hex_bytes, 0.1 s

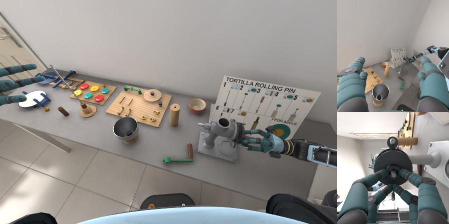R 320 491 234, -97 2 26, 2 100 -1, 23, tips 18 -18 130, 19 21 131, -19 5 130, -19 -5 130. L -370 210 262, 91 7 40, 40 -26 -88, 112, tips 19 66 131, 19 -66 131, -19 -66 131, -19 66 131. Base. Camera 1441, 0 79 61, 100 0 0

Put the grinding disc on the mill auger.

80180081D800800800ECE800800800800800800800800800800800800800800800800800800000800800800800800800800800800800800800800800800
